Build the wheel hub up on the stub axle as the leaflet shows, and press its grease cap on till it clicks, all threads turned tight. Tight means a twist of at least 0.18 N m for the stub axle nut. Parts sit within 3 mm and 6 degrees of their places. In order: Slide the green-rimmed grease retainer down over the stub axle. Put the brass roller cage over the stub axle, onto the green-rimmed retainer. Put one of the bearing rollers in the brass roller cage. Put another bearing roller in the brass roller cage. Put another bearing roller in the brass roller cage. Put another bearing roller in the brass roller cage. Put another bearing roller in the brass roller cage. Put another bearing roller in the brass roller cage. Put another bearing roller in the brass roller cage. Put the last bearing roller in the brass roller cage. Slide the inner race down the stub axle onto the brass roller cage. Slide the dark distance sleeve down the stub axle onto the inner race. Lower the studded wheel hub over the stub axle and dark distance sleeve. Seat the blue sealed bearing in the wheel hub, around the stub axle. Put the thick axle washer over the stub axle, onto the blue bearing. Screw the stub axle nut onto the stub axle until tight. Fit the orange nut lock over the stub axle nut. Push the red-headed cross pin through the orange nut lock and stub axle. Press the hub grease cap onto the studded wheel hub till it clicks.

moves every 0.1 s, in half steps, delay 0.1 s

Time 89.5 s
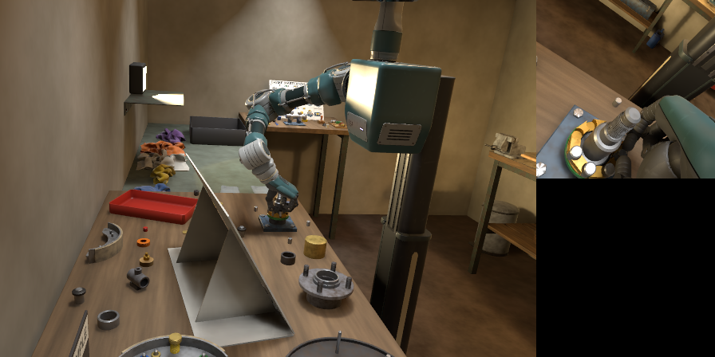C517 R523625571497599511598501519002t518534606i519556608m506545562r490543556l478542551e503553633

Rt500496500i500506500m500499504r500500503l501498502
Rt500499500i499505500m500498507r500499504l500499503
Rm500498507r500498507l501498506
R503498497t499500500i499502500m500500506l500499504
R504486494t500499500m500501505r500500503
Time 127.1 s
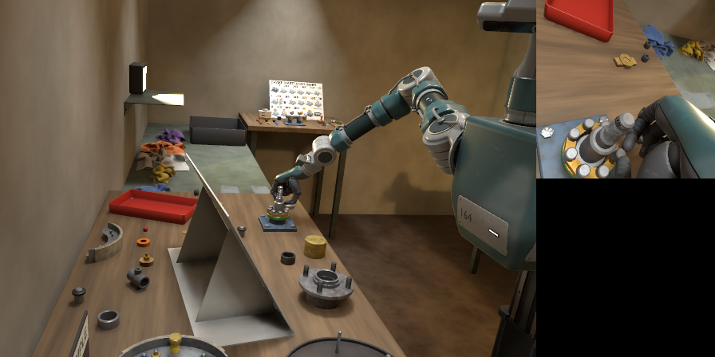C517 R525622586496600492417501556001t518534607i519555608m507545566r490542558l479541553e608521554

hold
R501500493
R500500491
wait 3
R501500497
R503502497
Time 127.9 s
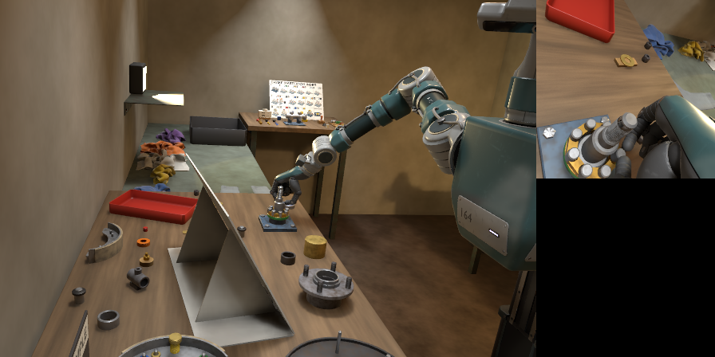C517 R525622586496600492417501556001t518534607i519555608m507545566r490542558l479541553e608521554

R503506497
R502506495
R500504496
hold
hold
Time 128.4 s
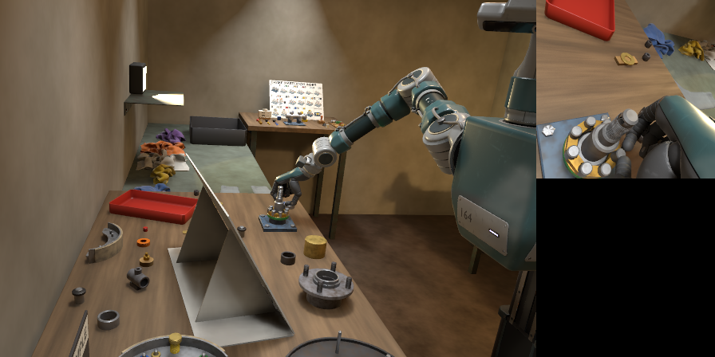C517 R526624586496600492417501556001t518534607i519555608m507545566r490542558l479541553e608522554

hold
R500502496
R500506496i500498499r500500501l500500501
Rt500501500i500499500
Rt500499500i500501500r500500499l500500499
Rt500498500i500502500r500500499l500500499
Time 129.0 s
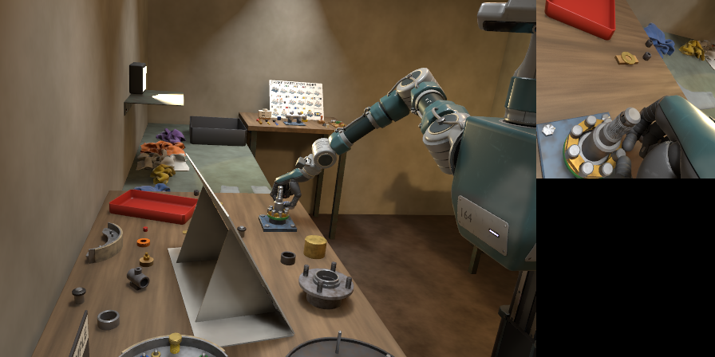C517 R525624586496600492417501556001t518534607i519555608m507545566r490542559l478541554e607522554

Rt500497500i500503500
Rt500496500i499506500m500499504r500500502l501499502
Rt500499500m500499505r500500504l501498503
Ri499504500m499500505l501498503
R502498495t500500499m499500504r500500503l501498503
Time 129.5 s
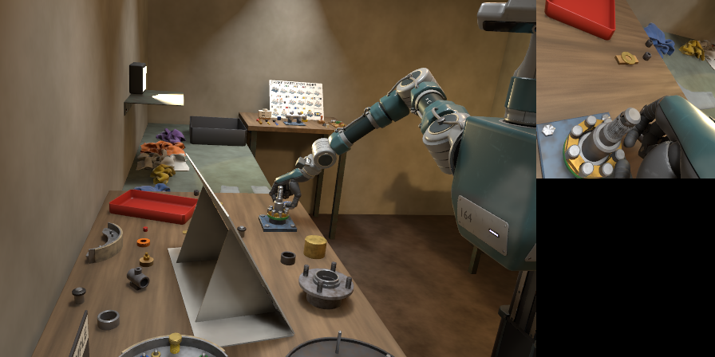C517 R525624586496600492417501556007t518530607i518561608m507543570r490542560l479540555e607522554

R503486497t500499500i500502500l500500502
R504474500i500501500m500500502r500500502l500500502
R509470505r500500502
R510474508l500500501
R509484505r500499501l500501501
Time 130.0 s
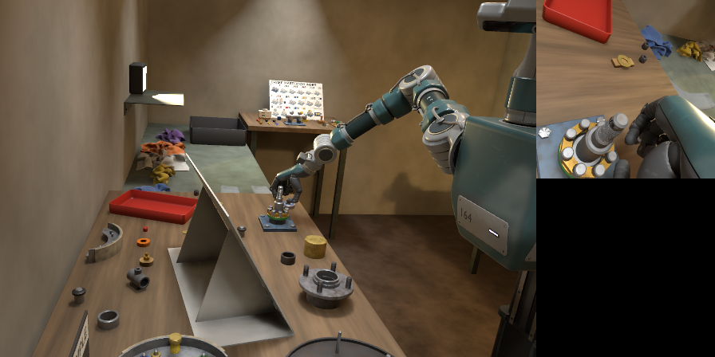C517 R526620587496600492417501556009t518530607i518564608m506544574r490542564l479538558e609520553

hold
Rr500499501
hold
R500496496t500498500i500503500
R500472496t499496500i499504500
R495442494500498500500
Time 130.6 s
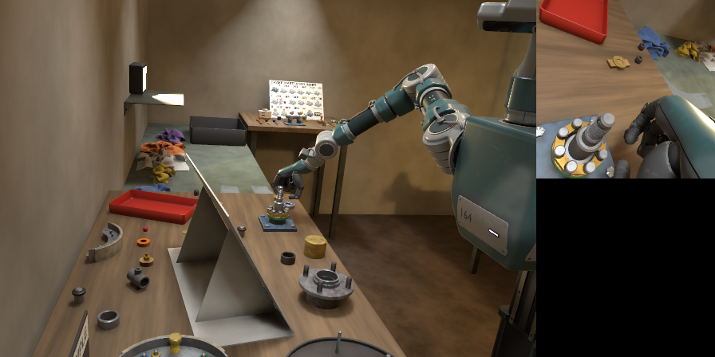C517 R527618588496600492417501556011t518529607i518565608m506544574r490540566l479539559e611519553

R479420479500484500500t500498500
R463416462497468499500
R446430448497454499500
R432452443497444499500
R421478441498440501500
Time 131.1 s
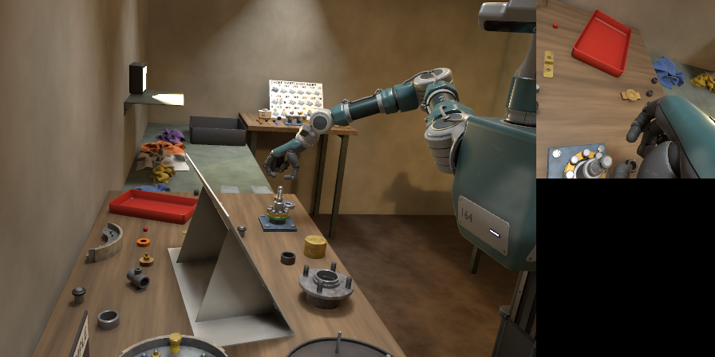C517 R519600580499600490406502535014t517526607i517568608m506544574r490540566l479539559e616520553

R412496441498440501500
R406518442499442503500
R402534443498442505500
R413550447498442505500
R427556450498442505500
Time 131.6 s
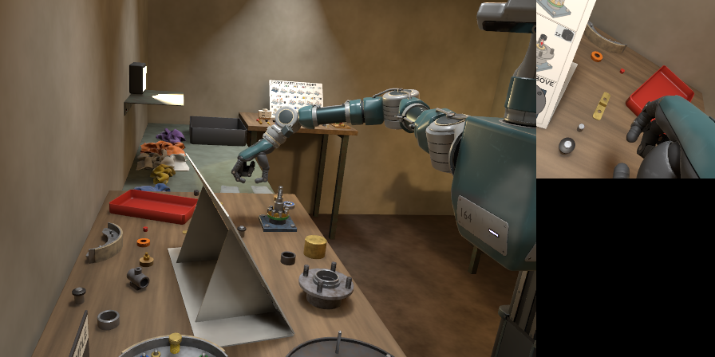C517 R495603566503599488402500483014t517526607i517568608m506544574r490540566l479539559e597535556

R449560455499440503500
R466562458498440501500
R481566463500442500500
R489566466502444499500
R496560471502456499500
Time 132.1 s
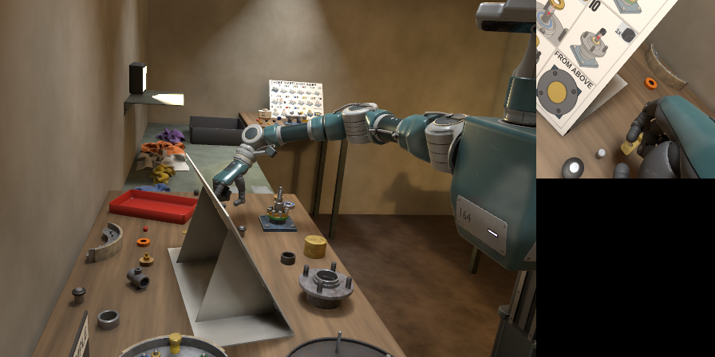C517 R484620556508599489423499436014t517526607i517568608m506544574r490540566l479539559e571546550

R499550478500470500500
R502530490500486500500
hold
hold
hold
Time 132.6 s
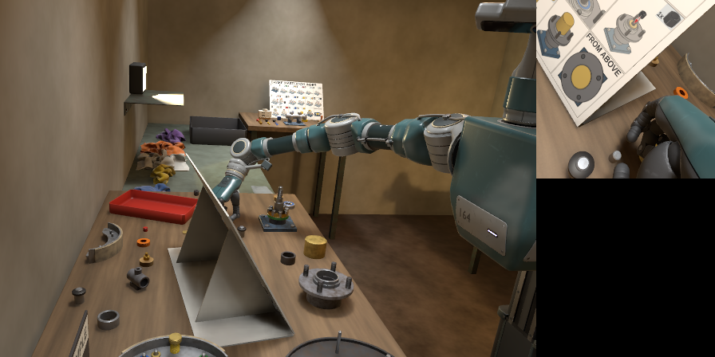C517 R484629553511599491437500423014t517526607i517568608m506544574r490540566l479539559e560553544

hold
hold
R504496498
hold
hold
R504498498
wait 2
R499508492
R495520489
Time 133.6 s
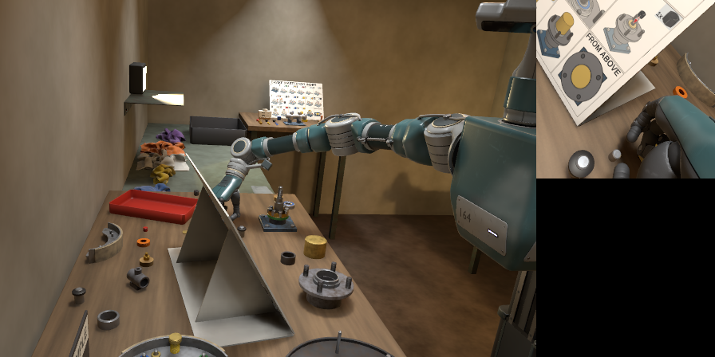C517 R484629553511599491436500423014t517526607i517568608m506544574r490540566l479539559e560553544

R495526489
R499524492
R502518495
R503514497
hold
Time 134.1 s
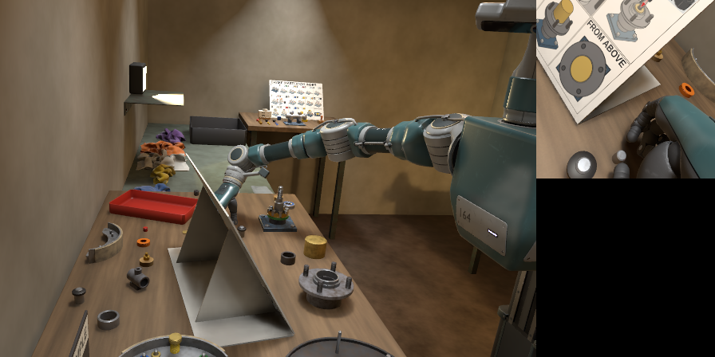C517 R482635551511599491437500423014t517526607i517568608m506544574r490540566l479539559e557557542

R503502497
hold
Rt500505500i501494500
hold
Ri501494500
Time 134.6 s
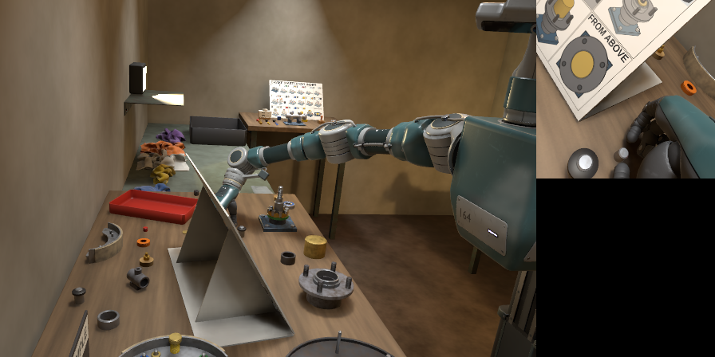C517 R482636551511599491437500423013t517527607i517566608m506544574r490540566l479539559e557558541

Rt500502500i500494500
Ri500494500
Rt500502500i500494500
Rt500503500i501494500
Rt500504500i501494499
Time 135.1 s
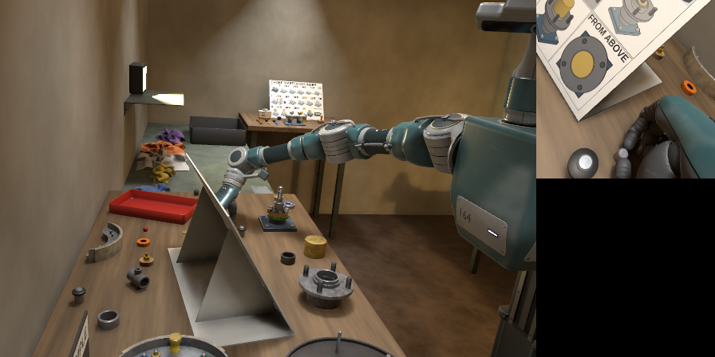C517 R482636551511599491436500423003t517532607i518557609m506544574r490540566l479539559e557558541

Rt500501499i500498498
Rt501503497i501496496m500500498r500500498l500500499
Rm500500497r500500497l500500497
Rt501504498i501495498m500500497
Rt500504498i501494498m500500497r500500497l501501498
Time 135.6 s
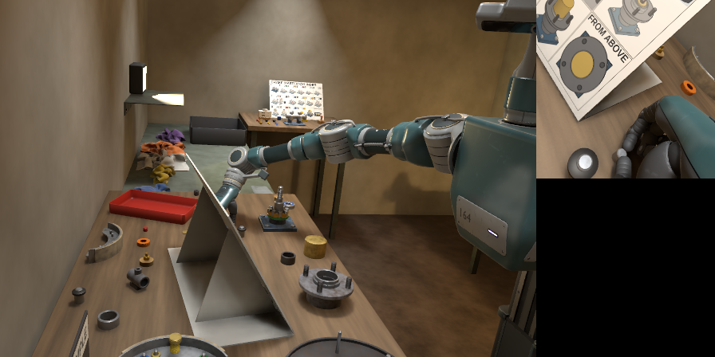C517 R482636552511599491436500423001t518534606i519555608m506544572r490540564l478539558e557558541

Rt500505497i501493497m500500497r500500497l501501498
Rt500506497m500500497r500500497l501501498
R505490496
R505472496m500500497r500500497l500500498
R505448502502500499500
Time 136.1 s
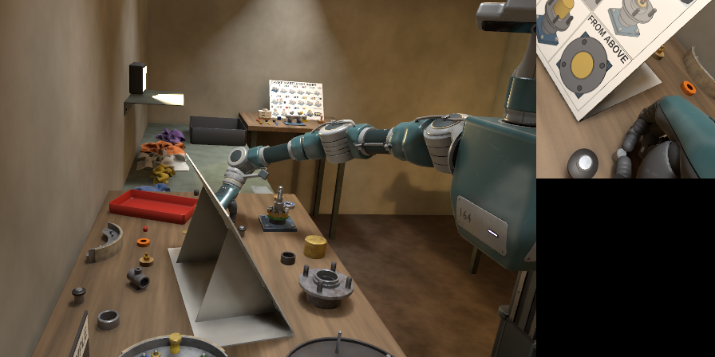C517 R482635551511599491437500423000t518534607i519555608m506544568r490540560l479540554e557558541

R507426510m500500497r500501498l500500498
R510412526504502498500
R513402549506504495500m500501498r499501499l500501499
R522402567509508491500
R531410578507516492500
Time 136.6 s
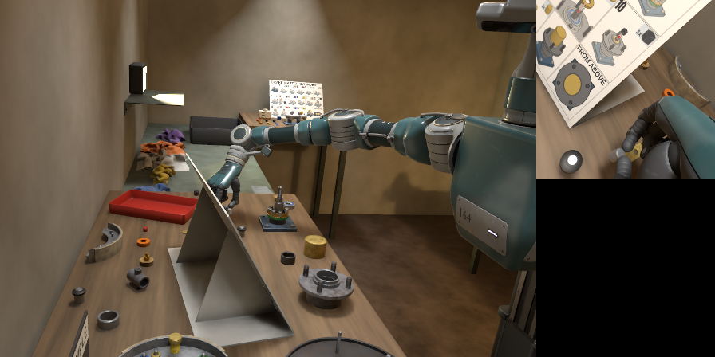C517 R483617557512599494435503424000t518534607i519555609m506544564r490541557l479541552e561550545

R545430585506530493500r500501499l500501499
R561458587503544497500
R578480581500554500500
R596492571498558505500
R606502555497554508500e634466534
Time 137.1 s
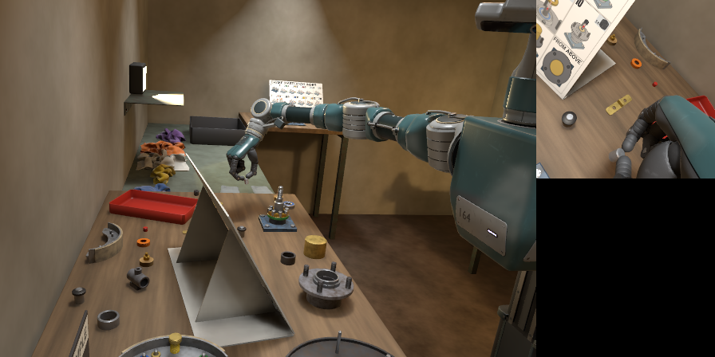C517 R495602579515599493416509446001t518534607i519555609m506545563r490542556l478542551e573543551

R611516538496546511500e634466519
R592536520496534511500e600482508
R560560510497522508500e549498502
R528570503499510503500e503510501
R506564499500504500500
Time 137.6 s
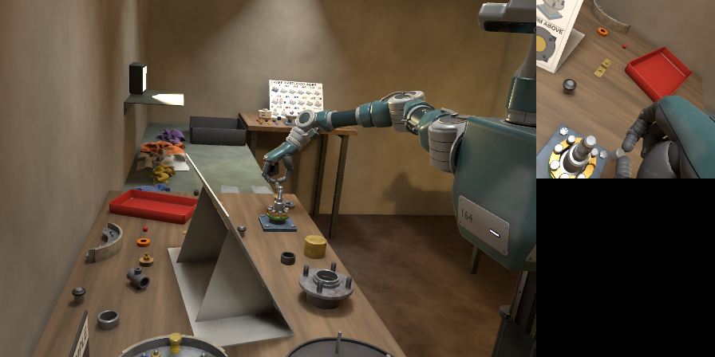C517 R519609589503599487402500480001t518534607i519555609m506545563r490542556l478542551e602537556

R501544497
R501518497
hold
hold
hold
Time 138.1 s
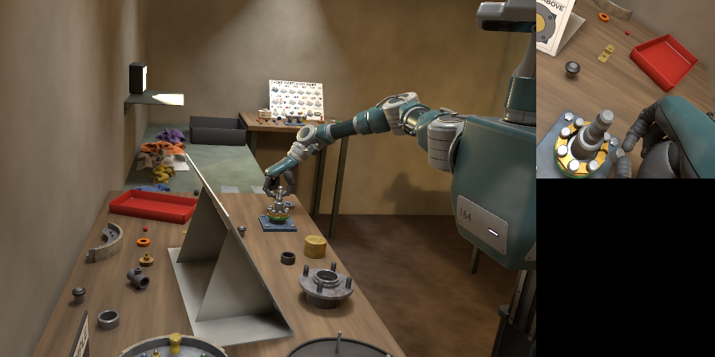C517 R520619589503599486402500482001t518534607i519555609m506545563r490542556l478542551e600538556

R501506487510500498500
R498512477518500496500
R499514478514500498500
R501512488506500499500
hold
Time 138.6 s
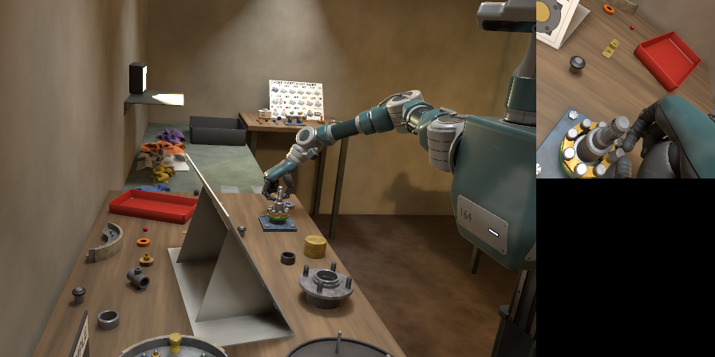C517 R519621587504600495402503482001t518534607i519555609m506545563r490542556l478542551e603537556

hold
R501498497
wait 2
R500500496
R500502496
R501504497
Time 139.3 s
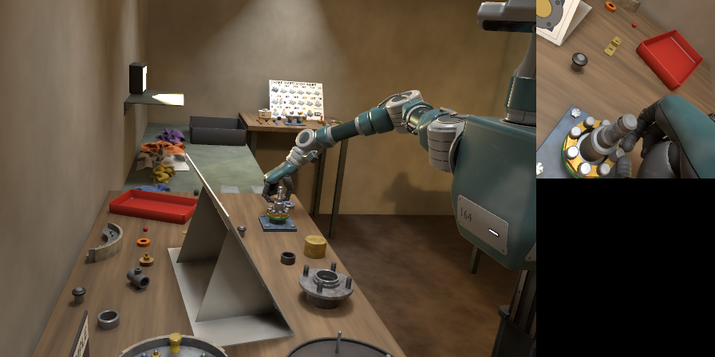C517 R519623587505600495402504482001t518534607i519555609m506545563r490542556l478542551e602537556

R501504497
hold
hold
R502492499
R501484502502500499500
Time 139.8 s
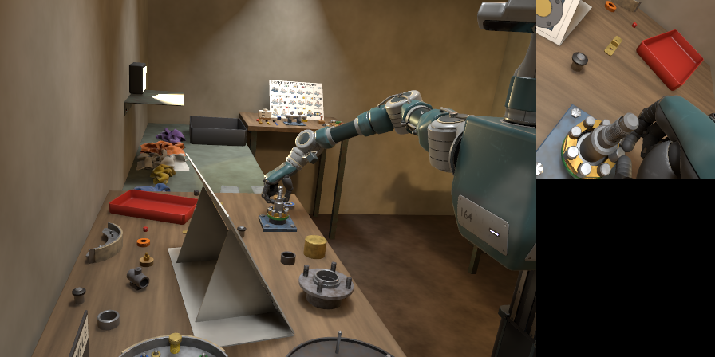C517 R519623587505600495402504481001t518534606i519555609m506545563r490542556l478542551e602537556

R500480509
R499482513
R498488514
R497492512
R499494507
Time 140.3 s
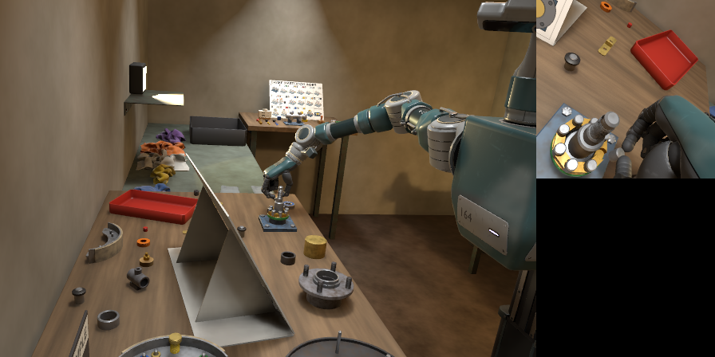C517 R519620590505600496402504482001t518534606i519555609m506545563r490542556l478542551e601537556

hold
hold
hold
R504500489499500507500
R505504482497500512500
R507506481498502514500
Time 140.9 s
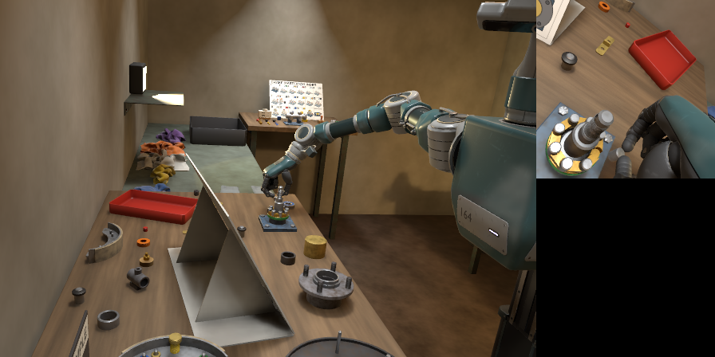C517 R518620590503600496402502481001t518534606i519555609m506545563r490542556l478542551e601537556

R506508484499502512500
R504510489
R501508493499500503500e498516501
R500504496
hold
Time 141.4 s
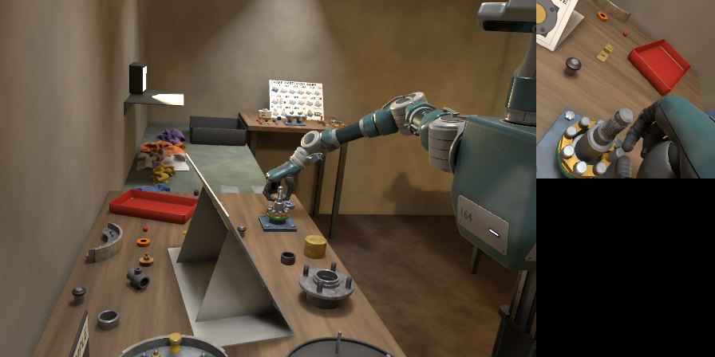C517 R519622588495600494402494482001t518534606i519555609m506545563r490542556l478542551e605538556

hold
hold
R500500496
R500502496
R500504496
R501506497
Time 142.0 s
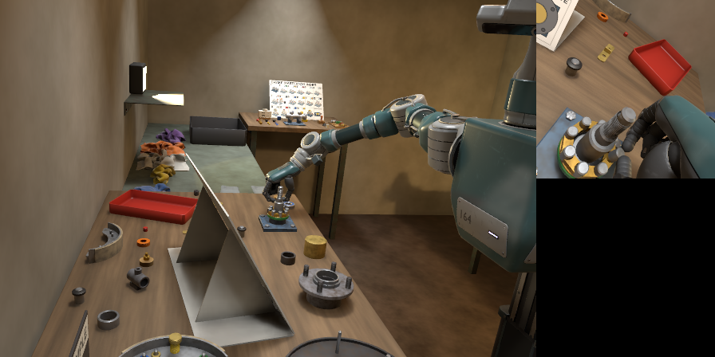C517 R519623587495600494402494482001t518534606i519555609m506545563r490542556l478542551e605539556

hold
hold
hold
hold
R501502497
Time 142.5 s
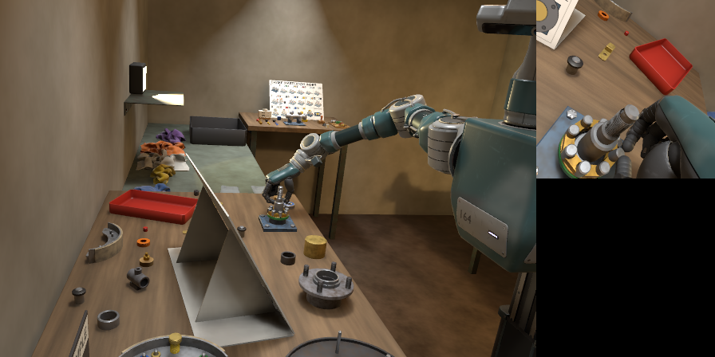C517 R519624587495600494402494482001t518534606i519555609m506545563r490542556l478542551e605539556

R501506497t500504498i501495497r500501500
Rt500501499i500498499
Rt500499500i500501500r500499500
Rt500498500i500502500r500499500
Rt500497500i500503500
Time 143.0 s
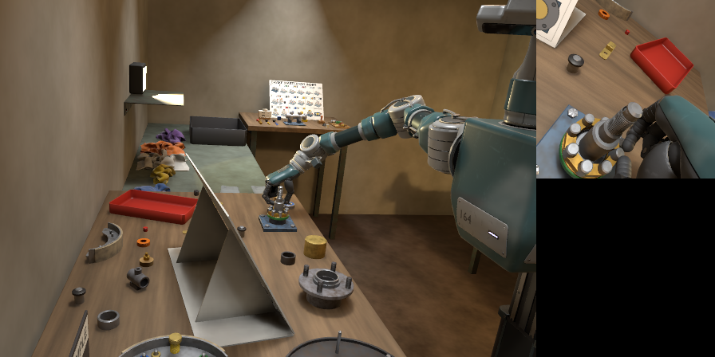C517 R519625587495600494402494482001t518534606i519555609m506545563r490542556l478542551e604540556

Rt500495500i499508499m500499504r500498502l500499501
Rt500498500i499506499m500499507r500499506l501498505
Rt500501500m500499507r500499506l500499503
R501496497t500501500i500502500m500500506l501498505
R502484499m500500502r500500502l500499504
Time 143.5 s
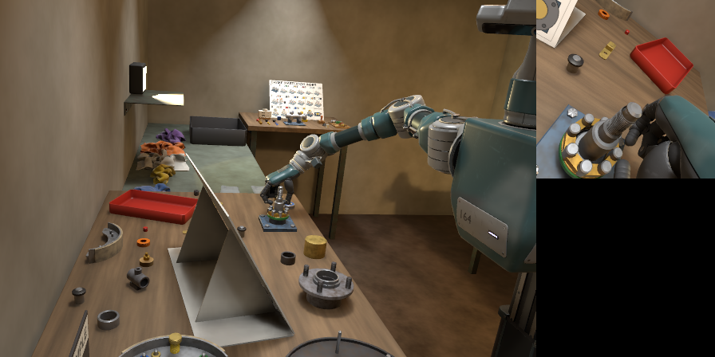C517 R519625587495600494402494482007t518531606i518563608m506543571r490540562l478540555e604540556

R502474504m500500502r500500502
R500470509m500500502r500500502l500500502
R497472512r500500502
R497482508r500500502
hold
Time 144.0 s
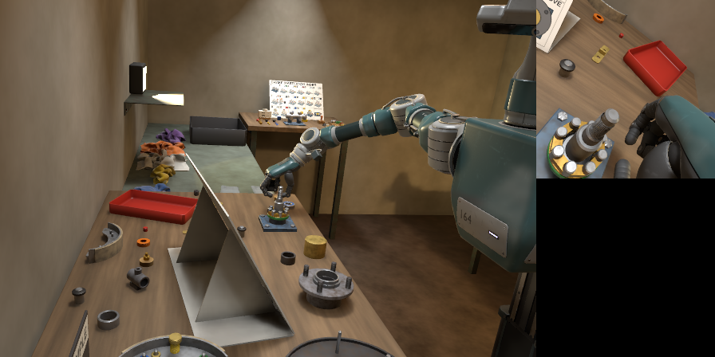C517 R518619590495600494402494482008t518530606i518564608m506543574r490540565l478539559e605539556

R501498497
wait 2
Rt500497504i499504506m500500504
Rt500486514i498517515m499502520
Rt501471517i503531516m498522541
Rt500469512i506533508m500555544
Rt499474503i506522501m501553527
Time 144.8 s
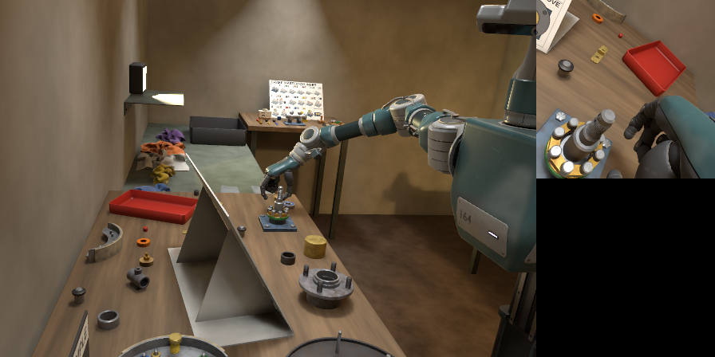C517 R518619590495600494402494482035t518515621i517583624m505547598r490540566l478539559e605539556

Rt497486499i504510499m502539507
Rt498493498
hold
Rm500502500
hold
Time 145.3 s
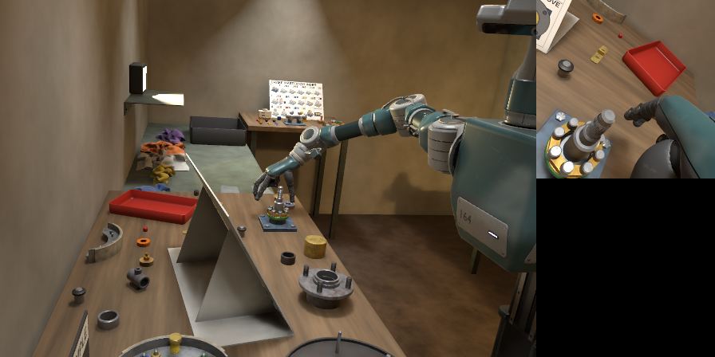C517 R518619590495600494402494482096t516489623i523604625m506605625r490540566l478539559e605539556

hold
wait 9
R501468497t499506502i500498501m500499500e509506500
R501434497t499513502i500493501m500493500
R502402495t500516501i500488500m500488500
R501388493500504500500t500511500i500489500m500488500
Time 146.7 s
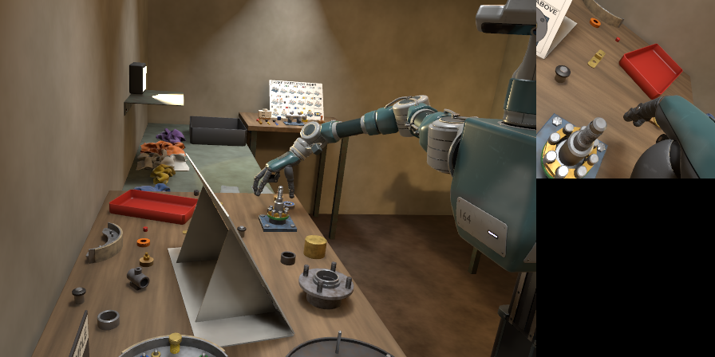C517 R518613590495600494402494482093t515494625i523601626m506604625r490540566l478539559e608539556

R496374486501510497500t500509500i500491500m500488500
R493370479502520495500t500505500i500490500m500488500
R487372471501532493500t500506500i500497500m500495500
R483380466501546493500i500497500m500495500
R482404471502554495500t500502500i500500499m500498500
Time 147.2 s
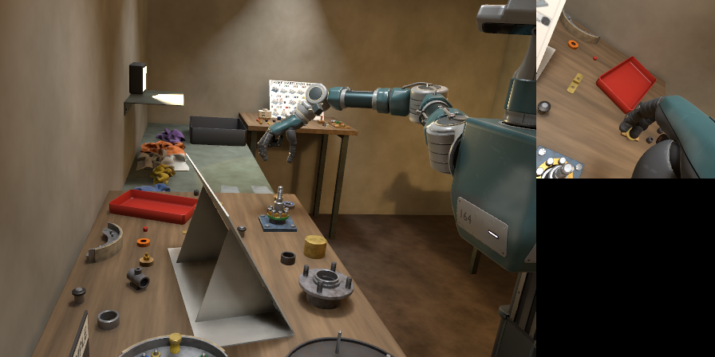C517 R517582587497600496400497496060t515509625i523584626m506585625r490540566l478539559e615529554

R487428477502558499500t500505500i500497500m500496500r500500498l501500499e508452490
R499446487502560499500t500499500i500501500m500499500r499500500l500500501e509452487
R512452492502562499500t500503499i500498500m500497499l501500500
R531454495502562499500t500498500i500499500m500501500r500500501l500500501
R546452495502558499500m500501500
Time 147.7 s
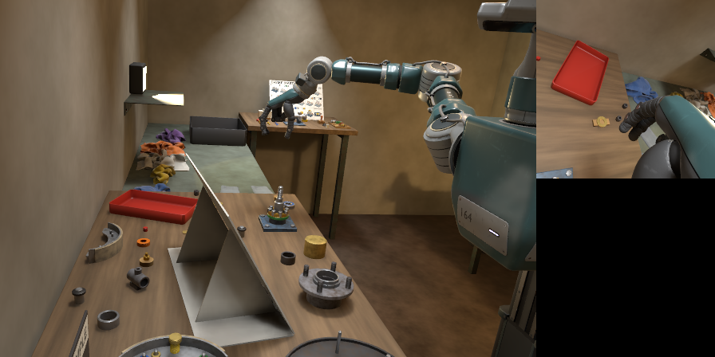C517 R515563583499600499411499545055t515513625i523583625m506581625r490540566l479539559e618514550

R553456496500550500500
R547466496500538500500
R528480498500522500500
R509494500499508498500
R499500498
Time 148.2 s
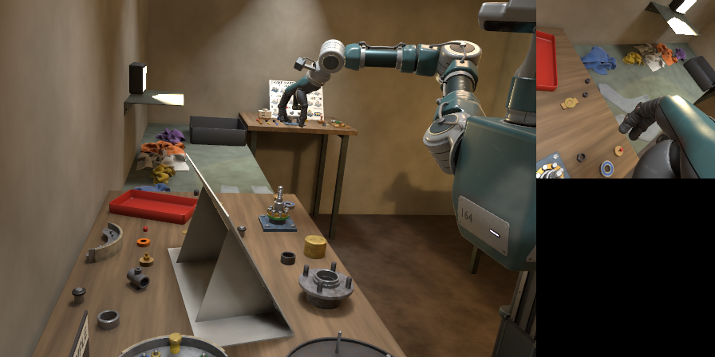C517 R526553582499600501434498575056t515511625i523582626m506582625r490540566l479539560e624502544

hold
hold
hold
hold
hold
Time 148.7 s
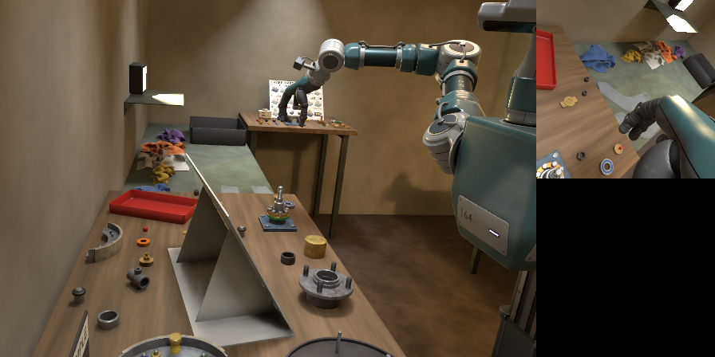C517 R526554582499600501435499576056t515511625i523582626m506582625r490540566l479539560e624502544

hold
B500499502
R500500496 B500498508
B500497518
B500496529
B500495539
B501493547
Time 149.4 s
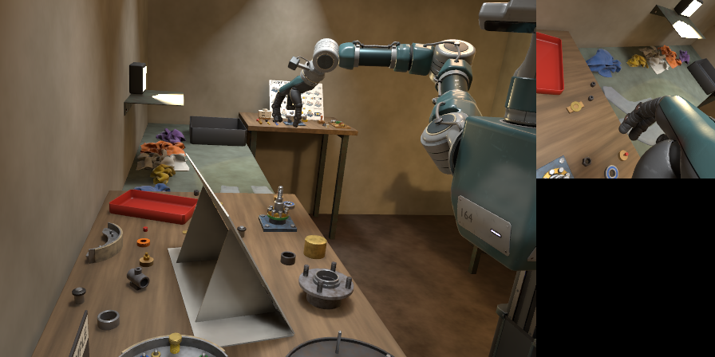C517 R519554579499600501431499573056t515511625i523582626m506582625r490540566l479539560e619502545

B501492555
B501491562
R499500498 B500490569
B501489575
B501488579
